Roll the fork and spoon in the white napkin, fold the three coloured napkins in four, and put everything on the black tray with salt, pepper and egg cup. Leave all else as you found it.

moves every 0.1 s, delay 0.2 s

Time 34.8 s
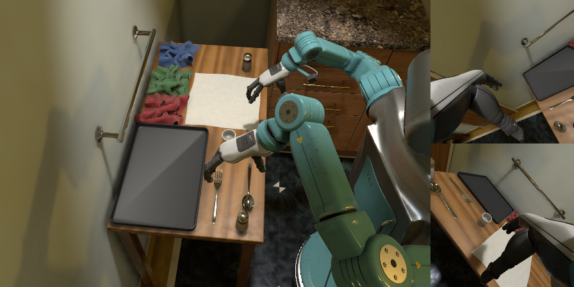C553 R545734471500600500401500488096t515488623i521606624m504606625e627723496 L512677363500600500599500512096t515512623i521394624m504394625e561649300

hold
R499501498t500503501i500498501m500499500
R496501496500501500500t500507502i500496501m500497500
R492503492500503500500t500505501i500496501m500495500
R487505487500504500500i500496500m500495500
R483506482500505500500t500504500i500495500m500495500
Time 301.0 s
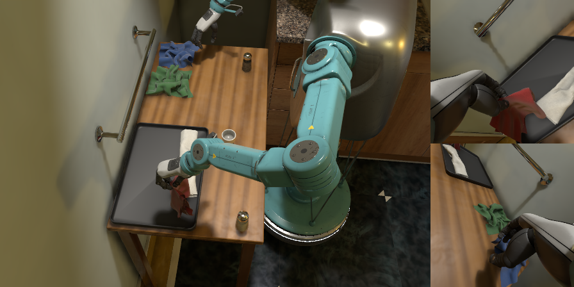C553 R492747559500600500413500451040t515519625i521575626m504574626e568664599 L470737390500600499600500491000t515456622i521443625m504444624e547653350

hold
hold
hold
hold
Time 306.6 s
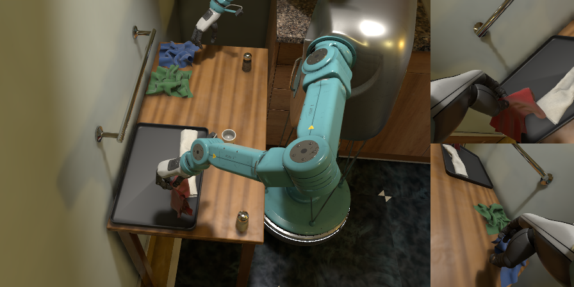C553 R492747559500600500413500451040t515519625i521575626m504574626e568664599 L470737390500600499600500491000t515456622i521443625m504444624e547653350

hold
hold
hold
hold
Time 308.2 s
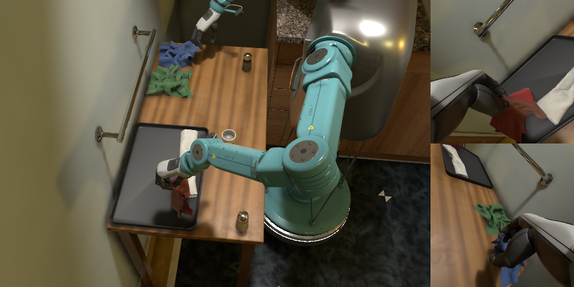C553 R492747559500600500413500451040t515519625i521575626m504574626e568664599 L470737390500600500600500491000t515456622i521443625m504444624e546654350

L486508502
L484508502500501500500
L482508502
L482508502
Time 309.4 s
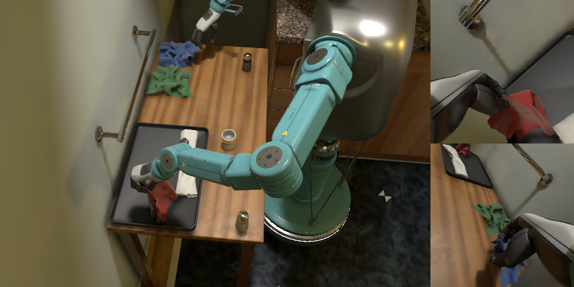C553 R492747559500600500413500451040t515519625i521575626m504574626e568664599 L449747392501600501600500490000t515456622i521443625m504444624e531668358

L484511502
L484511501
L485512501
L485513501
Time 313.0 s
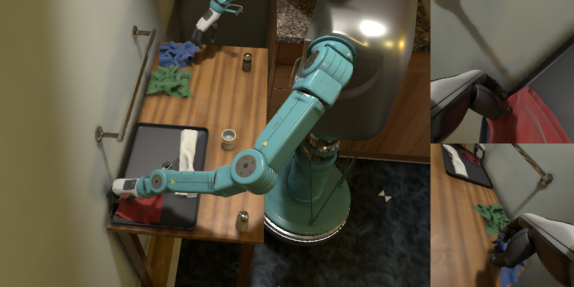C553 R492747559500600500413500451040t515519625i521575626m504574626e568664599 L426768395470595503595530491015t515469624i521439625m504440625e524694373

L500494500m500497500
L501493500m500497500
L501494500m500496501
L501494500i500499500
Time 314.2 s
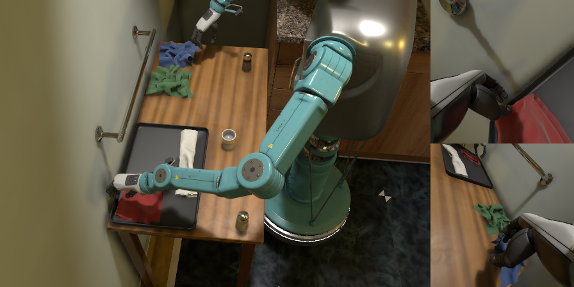C553 R492747559500600500413500451040t515519625i521575626m504574626e568664599 L428761395467594503594533491017t515469624i521437625m504437625e527692368

L504496502500500499500
L504497502
L504496502499500499500
L504496502500500498500
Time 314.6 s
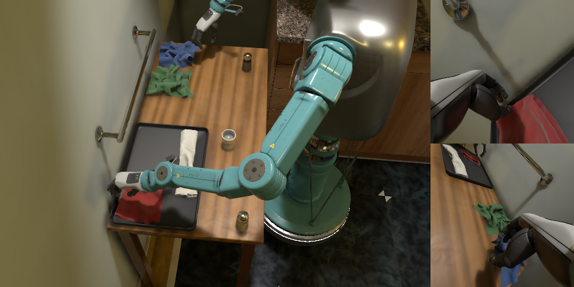C553 R492747559500600500413500451040t515519625i521575626m504574626e568664599 L429759396468595503594532491019t515470624i521436625m504436625e528690367

L504496502500500498500
L504496502
L504496502500500499500
L504497502500500499500
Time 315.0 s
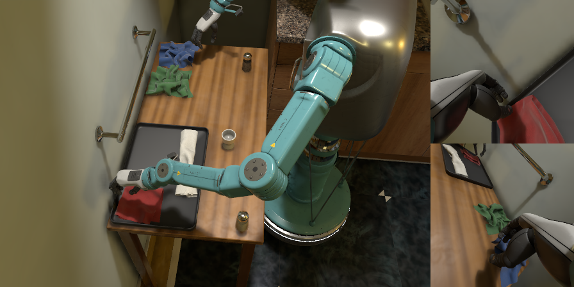C553 R492747559500600500413500451040t515519625i521575626m504574626e568664599 L431758396470595503595530491019t515470624i521436625m504436625e528688365

L504497502500500498500t500501500i500499500m500499500
L504496502
L504495502500500499500
L504496502500500499500t500501500
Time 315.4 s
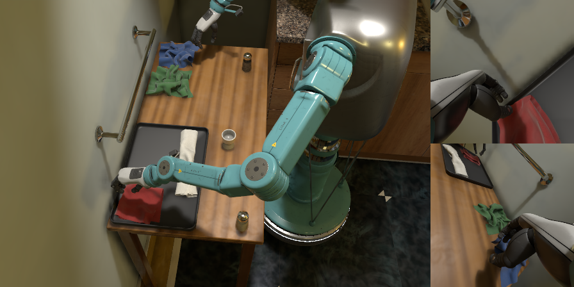C553 R492747559500600500413500451040t515519625i521575626m504574626e568664599 L433756397472596503596528491020t515470624i521436625m504435625e528686364

L504497502500500498500
L504497502
L504496502
L504496502500500499500
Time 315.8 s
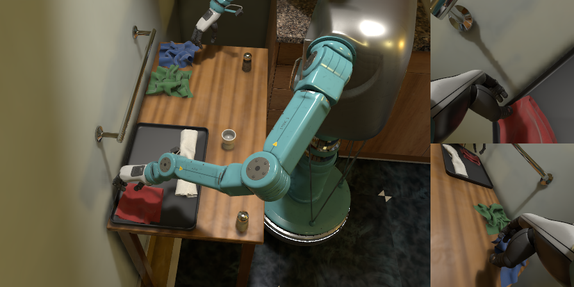C553 R492747559500600500413500451040t515519625i521575626m504574626e568664599 L435755398474596503596526491021t515471624i521435625m504435625e529684363

L504496502500500498500
L504497502
L504497502499500499500t500501500i500498500m500499500
L504496502499500499500
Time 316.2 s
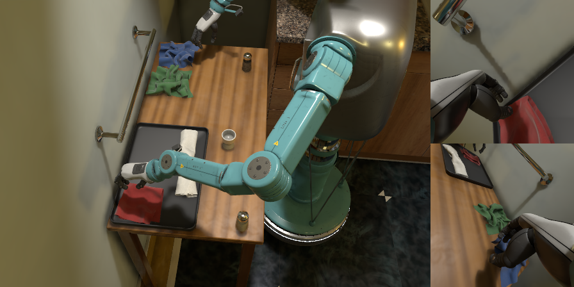C553 R492747559500600500413500451040t515519625i521575626m504574626e568664599 L436753399476597503597525491021t515471624i521435625m504435625e529682362

L504496502500500498500i500499500
L504496502
L504496502500500499500
L504496502500500499500
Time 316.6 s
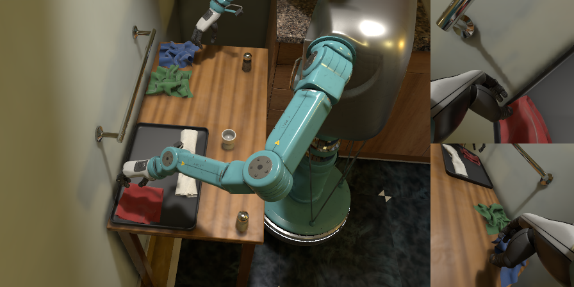C553 R492747559500600500413500451040t515519625i521575626m504574626e568664599 L438752399477597502597523491023t515472624i521434625m504434625e529681361

L504497502500500498500
L504497502
L504496502
L504496502500500499500
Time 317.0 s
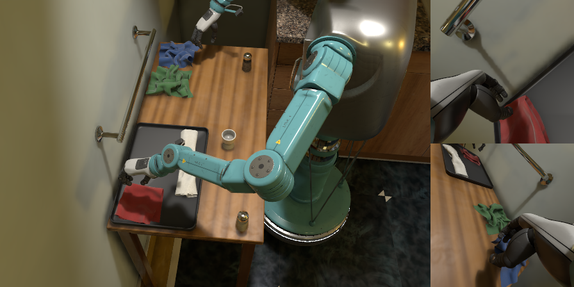C553 R492747559500600500413500451040t515519625i521575626m504574626e568664599 L440750400479598502597521491023t515472624i521434625m504434625e530679361

L504496502500500498500t500501500i500499500m500499500
L504497502
L504497502500500499500
L504496502500500499500
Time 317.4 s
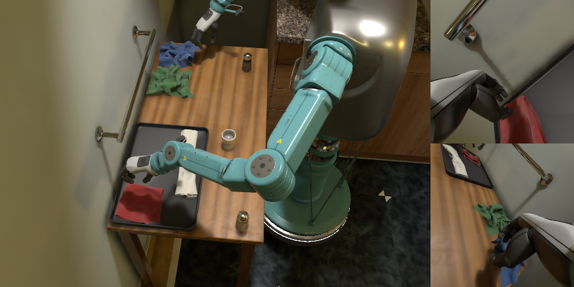C553 R492747559500600500413500451040t515519625i521575626m504574626e568664599 L442749401481598502598519491024t515473624i521434625m504434625e530678360

L504496502500500498500
L503497501
hold
hold
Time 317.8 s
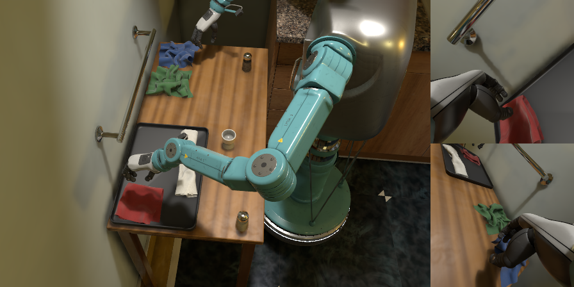C553 R492747559500600500413500451040t515519625i521575626m504574626e568664599 L444747402483599502598517491025t515473624i521433625m504433626e531676359

Lt500501500i500499500m500499500
L500502500500501499500t500502500m500498500
L500505500500501498500t500503500i500497500m500497500
L500508501499500497500t500505500i500496500m500496500
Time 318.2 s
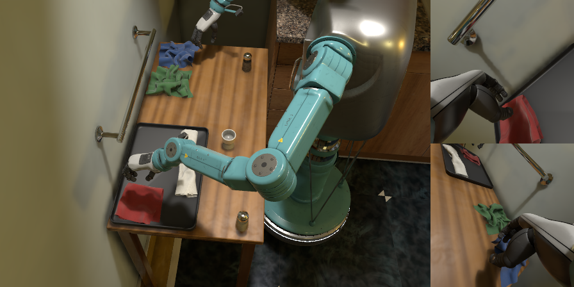C553 R492747559500600500413500451040t515519625i521575626m504574626e568664599 L444747402483599502598517491026t515473624i521433625m504433626e531676359

L501509501499500497500t501503500i500497500m500498500
L501510501500500496500t501506500i500494500m500494500
L501511500500500496500t500502500i500498500m500497500
L500511499499500496500t500507500i500493500m500493500
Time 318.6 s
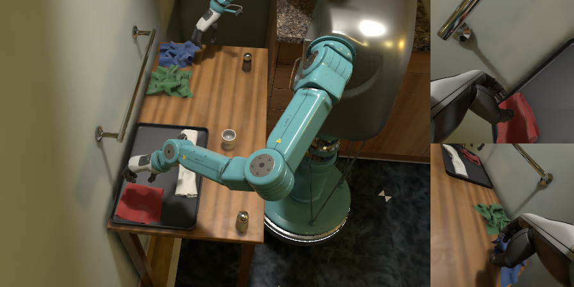C553 R492747559500600500413500451040t515519625i521575626m504574626e568664599 L444750402487599501599513490034t515478624i521429625m504429626e530677360

L500511500499500496500t500502500i500498500m500498500
L500510500500500496500t500507500i500493500m500494500
L501511500500500496500t500502500i500498500m500499500
L501512500499500496500t500507500i500493500m500493499
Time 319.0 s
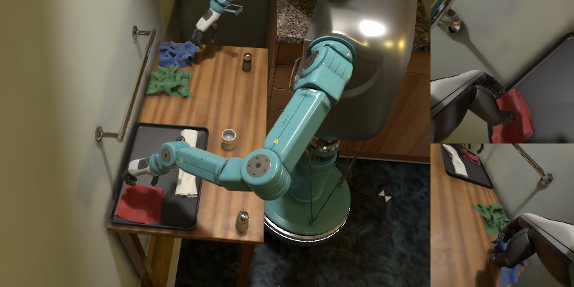C553 R492747559500600500413500451040t515519625i521575626m504574626e568664599 L444755402493600500599507490044t515483624i521423625m504423626e528680362

L501513501t500502500i500499500m500498499
L500515502500500499500t500507500i500494500m500493500
L500516503t500502500i500499500m500498500
L500517503t500506500i500494500m500494500
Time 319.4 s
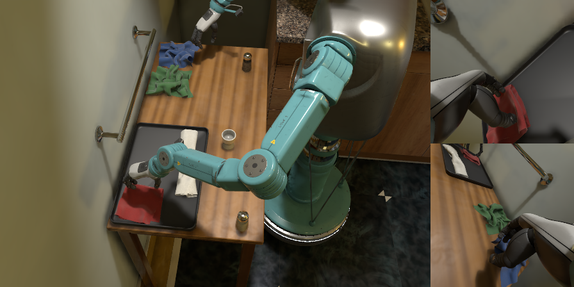C553 R492747559500600500413500451040t515519625i521575626m504574626e568664599 L445760402498600500599502490055t515488624i521418625m504418625e527683364

L500516503t500502500i500498500m500499500
L500513502t500505500i500495500m500496500
L500509501
L500505500
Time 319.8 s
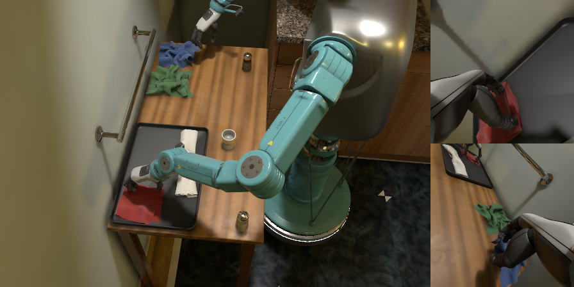C553 R492747559500600500413500451040t515519625i521575626m504574626e568664599 L445767404498600500599502490064t515493624i521414625m504414625e526687366

hold
hold
hold
L500502500
L500506500
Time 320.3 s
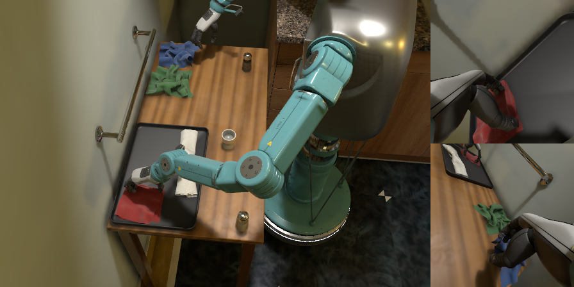C553 R492747559500600500413500451040t515519625i521575626m504574626e568664599 L445769404498600500599502490069t515495624i521411625m504411625e526689367

L500508500
L500506500
hold
L501504500
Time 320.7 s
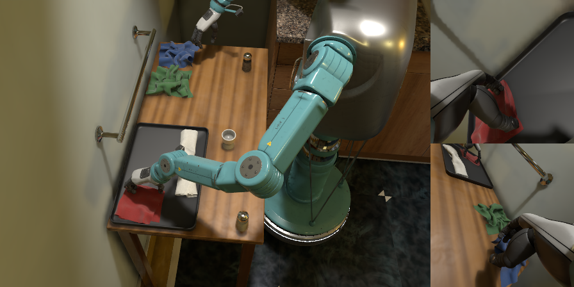C553 R492747559500600500413500451040t515519625i521575626m504574626e568664599 L445770404498600500600502490070t514496624i521411625m504411625e526689368

Lt501499500
hold
hold
L501503500t502499501
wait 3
Lt502500500
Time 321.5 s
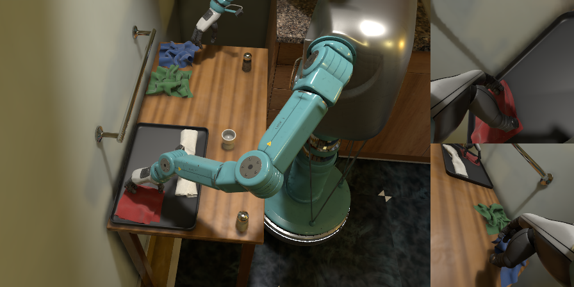C553 R492747559500600500413500451040t515519625i521575626m504574626e568664599 L445770404498600500599502490070t515496624i521411625m504411625e526689368

hold
Lt503500500
hold
L500503500
L501500500
L501496500
L501489501
L502482502t500499500i500501500
L506477506500502500500t498499500m500501500
L509476510500504499500t498498500i500503500m500502500
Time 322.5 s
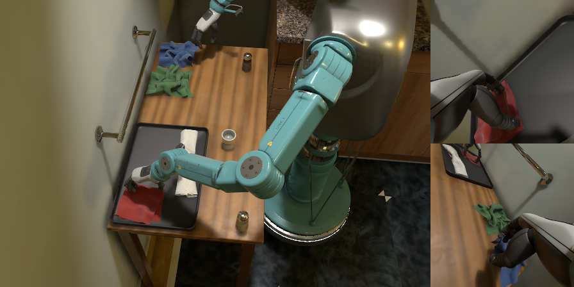C553 R492747559500600500413500451040t515519625i521575626m504574626e568664599 L445767404498600500599502490070t517495625i521411625m504411625e526688367

L512476515500505499500t499496500i500503500
L514476518500506499500t499498500m500502500
L515476519500506499500t500497500i500503500
L514478518500506499500t500492500i500506500m500504500
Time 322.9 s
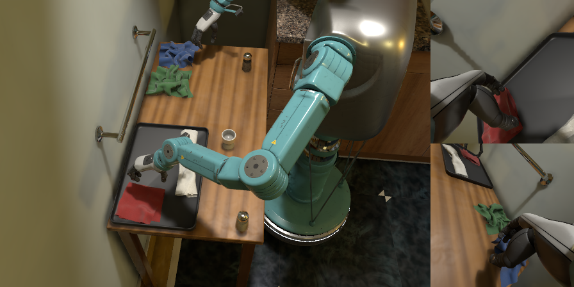C553 R492747559500600500413500451040t515519625i521575626m504574626e568664599 L450757409499600500599501485065t515493625i521414625m504413625e527683363

L511484513500504499500t500499500i500501500m500501500
L507490508500503499500t500495500i500504500m500503500
L503495504t500503500i500498500m501500500
L501498501t500502500
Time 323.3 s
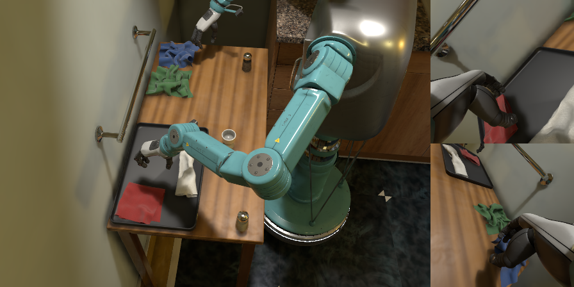C553 R492747559500600500413500451040t515519625i521575626m504574626e568664599 L455749415500600500597500478057t515489625i521417625m504415625e528678361

hold
hold
hold
L501500505500501500500m499500500
R499501499i500499500 L502500510500502500500i500501500
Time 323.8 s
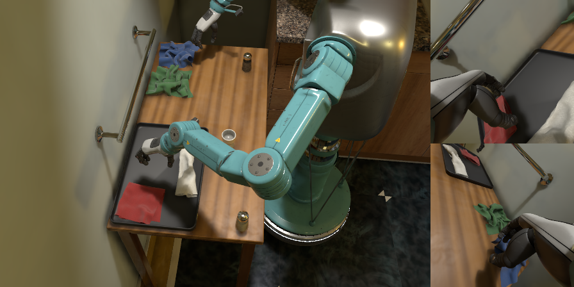C553 R492747559500600500413500451040t515519625i521575626m504574626e568664599 L455748416500600500597500477060t515490625i521416625m505416625e529677361

R497501498500501500500 L505500518500504500500t500495500i500503500m500502500
R496501498500502500500t500501500 L507500525500506500500t500498500i500502500m500502500
R495501497500502500500 L509500532500508500500t500497500i500502500
R495502497500502500500m500499500 L510500537501509500500t500494500i500505500m500503500
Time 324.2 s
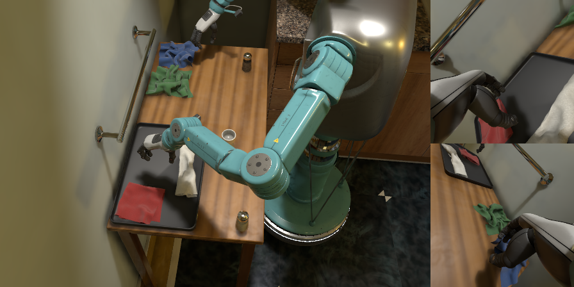C553 R491747559500600500413500451040t515519625i521574626m504574626e568664598 L457748421500600500596500473057t515489625i521418625m504416625e528679362

R495502496500503500500 L510499539500509500500t500499500i500501500m500501500
R494502497500503500500 L510499539500509500500t500495500i500504500m500502500
R494501497500502500500 L510499539500510500500t500502500i500499500
R495502496500502500500t500501500i500499500 L510499539500510500500t500501500i500501500m500502500e488512517
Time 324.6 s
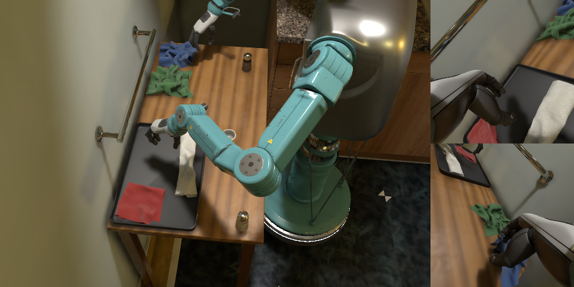C553 R489748557500600500411500455039t515520625i521574626m504574626e566664597 L461747437500600500592500461050t515485625i521421625m504419625e524685366

R495502496500503500500 L510499539500509500500t500501500e487512519
R494502497500503500500m500499500 L511500539501509500500t500499500i500501500m500502500e488513520
R494502497500502500500 L511500539501509500500t500496500i500502500m500501500
R494502496500502500500 L510499538500509500500t500498500m500502500
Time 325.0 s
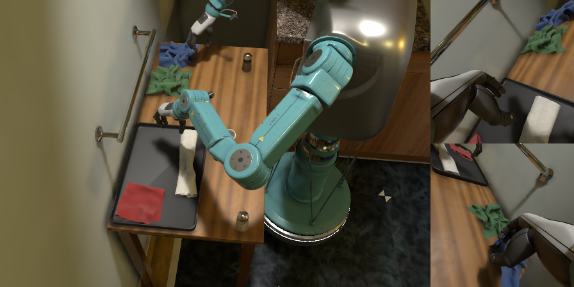C553 R486749556500600500409500458038t515521625i521573626m504573626e564664595 L465747453500600500586500449050t515485625i521421625m504420625e519690374

R494502496500503501500 L509500538500509500500t500497500i500502500
R493502496500504501500 L508501538500509500500t500493499i500505500m500503500
R492503495500504501500 L506503537501509500500t500499500i500501500m500501500
R490504494500505500500 L505504536501509501500t500496500i500503500m500502500
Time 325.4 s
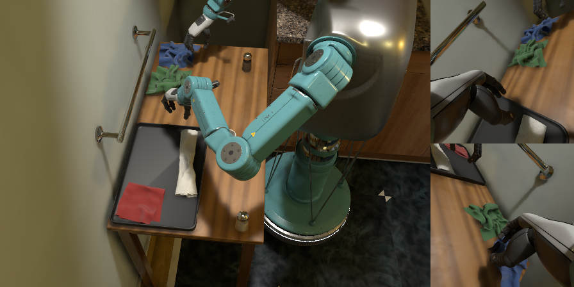C553 R484750554500600500408500462037t515521625i521573626m504573626e561665594 L469747469500600500578500438044t515482625i521423625m504422625e515696384

R489505494500506501500 L504506535501509501500t500502500i500499500
R488505493500507501500 L502506535501509501500i500501500m500502500
R488506494500507501500 L502506535501509500500i500499500
R488506493500507501500 L502506535501508500500t499500500i500501500m500502500
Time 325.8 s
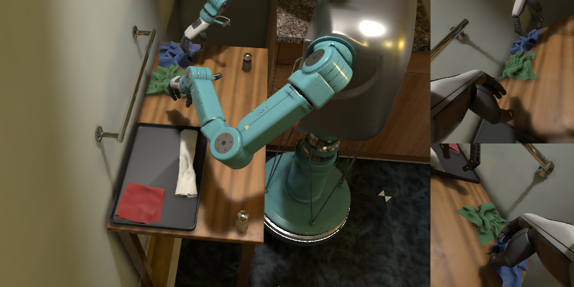C553 R480751552499600500405499469037t515521625i521573626m504573626e559668591 L471749484499600501569501428039t515480624i521426625m504425625e511701395

R489506493500507501500 L502506535501508501500t500496500i500502500m500501500e492502528
R489505493500507501500 L503507535501508501500t500498500m500501500
R488506494500507501500 L502506534501508501500t500497500i500502500m500501500
R488506494500506501500 L502507533501508501500t500501500i501500500m500499500
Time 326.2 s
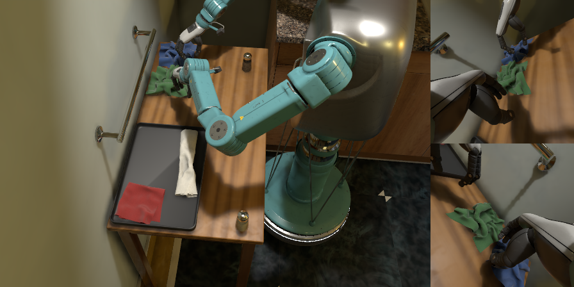C553 R475754549498600500402498479037t515521625i521573626m504573626e555672587 L472752499499600502560502420037t515479624i521427625m504426625e508703407

R490508494500505501500 L501509528501507501500i501500500m500501500
R492510495500504501500 L502511523500505500500t500501500i500499500
R494513496e495507490 L501514517500503500500i499500500
R496513497 L501516513
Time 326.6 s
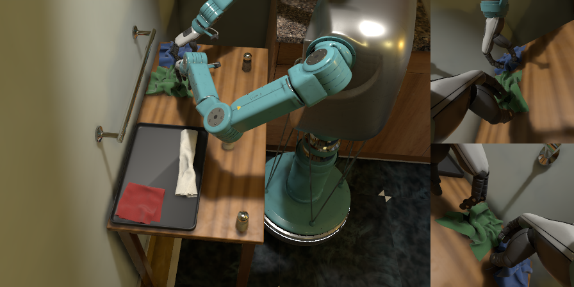C553 R470757547497600500401497487037t515521625i521573626m504573626e552676582 L473755512498600503551503414037t515479624i522428625m504427625e507704419

R497513498 L501516508
R498513499 L501514506
R498509499 L500510504
R499506499 L500507502
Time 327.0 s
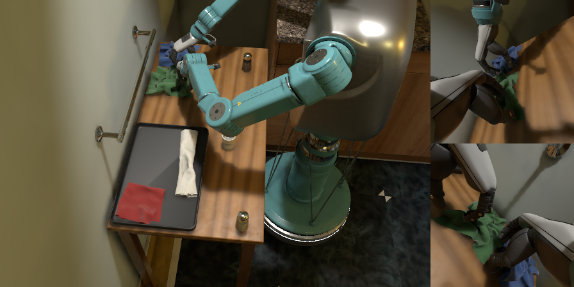C553 R468762545497600500401497488037t515521625i521573626m504573626e550679578 L473762517499600503549503413036t515479624i521428625m504428625e508706425

R500502499500501500500
R500501500
L500500500
hold
